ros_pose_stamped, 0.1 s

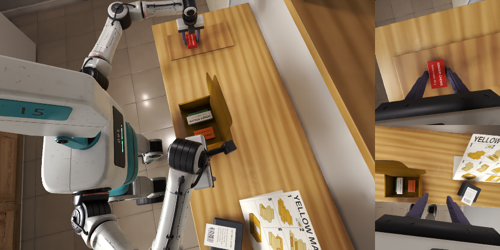R 434 -151 1176, 21 0 -98, 0 -100 0, 60. L 469 588 883, -1 13 -99, 100 1 0, 61. Base. Camera 404 -234 1852, -3 33 -94, 99 -14 -8
right_pose: {position: {x: 0.4339, y: -0.1508, z: 1.1762}, orientation: {x: 0.995, y: 0.000, z: 0.103, w: 0.001}}
right_gripper: {position: 0.0602}
left_pose: {position: {x: 0.4686, y: 0.5881, z: 0.8826}, orientation: {x: -0.703, y: -0.708, z: -0.046, w: 0.049}}
left_gripper: {position: 0.0610}
base: {forward: 0.0000, left: 0.0000, turn_left: 0.000}

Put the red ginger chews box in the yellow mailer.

left_pose: {position: {x: 0.4686, y: 0.5882, z: 0.8826}, orientation: {x: -0.703, y: -0.708, z: -0.046, w: 0.049}}
left_gripper: {position: 0.0580}
base: {forward: 0.0000, left: 0.0001, turn_left: 0.000}
